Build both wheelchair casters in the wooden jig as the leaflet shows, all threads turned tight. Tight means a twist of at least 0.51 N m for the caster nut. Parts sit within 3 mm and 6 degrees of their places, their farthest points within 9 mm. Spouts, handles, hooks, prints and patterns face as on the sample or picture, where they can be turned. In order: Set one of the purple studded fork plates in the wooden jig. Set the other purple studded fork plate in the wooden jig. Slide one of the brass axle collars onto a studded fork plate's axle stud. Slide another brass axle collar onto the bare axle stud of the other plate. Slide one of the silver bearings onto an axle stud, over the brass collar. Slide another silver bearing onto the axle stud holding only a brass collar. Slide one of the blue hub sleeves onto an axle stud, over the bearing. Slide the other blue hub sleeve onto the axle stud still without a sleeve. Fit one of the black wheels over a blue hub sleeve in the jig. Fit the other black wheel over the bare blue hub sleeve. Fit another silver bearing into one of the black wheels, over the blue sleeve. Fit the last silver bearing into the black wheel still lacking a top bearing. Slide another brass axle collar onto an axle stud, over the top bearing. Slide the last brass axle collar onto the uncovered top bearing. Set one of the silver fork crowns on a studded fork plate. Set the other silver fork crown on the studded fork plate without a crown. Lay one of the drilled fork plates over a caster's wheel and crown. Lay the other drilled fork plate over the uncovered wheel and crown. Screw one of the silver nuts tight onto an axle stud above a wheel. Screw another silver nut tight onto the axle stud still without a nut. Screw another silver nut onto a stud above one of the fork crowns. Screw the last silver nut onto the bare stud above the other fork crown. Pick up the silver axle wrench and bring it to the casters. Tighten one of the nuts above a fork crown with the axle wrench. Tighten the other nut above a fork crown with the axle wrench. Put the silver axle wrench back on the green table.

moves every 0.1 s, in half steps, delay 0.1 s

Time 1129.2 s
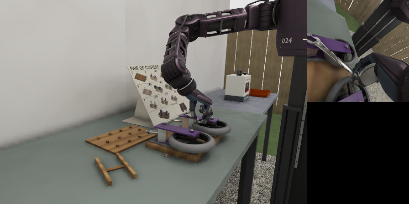C512 R544552420503600501598497518012t512526605i520551605m506551605r492536547l482535543e537472464

R512498503
R506500501500498500500
hold
hold
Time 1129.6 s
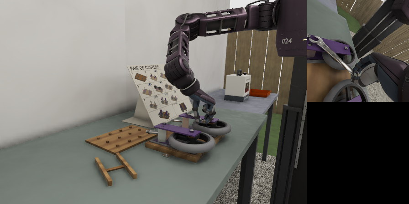C512 R546552421503600501598497521012t513526605i520551605m506551605r492536547l482535543e537471464

hold
R504498498
hold
R502498496t502521493m498487493
R498498496502500500500
